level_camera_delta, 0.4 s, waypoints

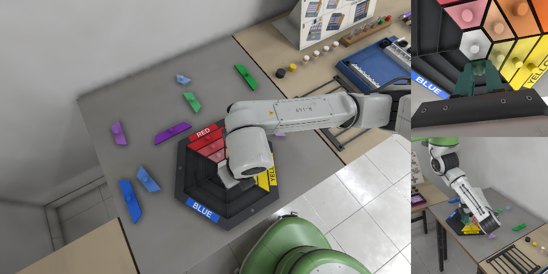R 81 576 125, 0 100 0, 87 0 50, 25. Base. Head -45 66. Camera 607, 0 91 41, 100 0 0

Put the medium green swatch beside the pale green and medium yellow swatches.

R498482504500503500500 B500500500
